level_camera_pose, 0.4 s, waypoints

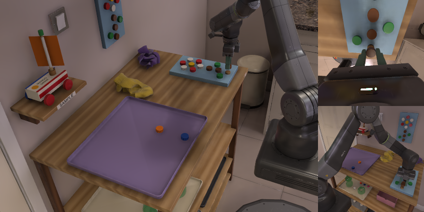R 281 841 1384, 0 100 0, 30 0 95, 29. Base. Camera 1750, -3 61 79, 100 6 0
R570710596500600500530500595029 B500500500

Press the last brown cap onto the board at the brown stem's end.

R570714596500600500530500595000
